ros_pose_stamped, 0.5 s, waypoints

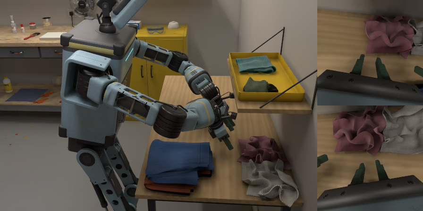R 549 -86 881, 48 10 -87, 20 -98 0, 32. L 576 78 880, 56 -12 -82, -21 -98 0, 34. Base. Camera 404 -1375 1717, -11 89 -45, 99 11 -4
right_pose: {position: {x: 0.5491, y: -0.0863, z: 0.8806}, orientation: {x: -0.963, y: -0.100, z: -0.250, w: 0.025}}
right_gripper: {position: 0.0319}
left_pose: {position: {x: 0.5756, y: 0.0782, z: 0.8797}, orientation: {x: 0.949, y: -0.101, z: 0.297, w: 0.034}}
left_gripper: {position: 0.0336}
base: {forward: 0.0000, left: 0.0000, turn_left: 0.000}

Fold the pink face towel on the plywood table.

right_pose: {position: {x: 0.5786, y: -0.0900, z: 0.8563}, orientation: {x: -0.964, y: -0.079, z: -0.252, w: 0.020}}
left_pose: {position: {x: 0.6028, y: 0.0723, z: 0.8559}, orientation: {x: 0.948, y: -0.101, z: 0.298, w: 0.035}}
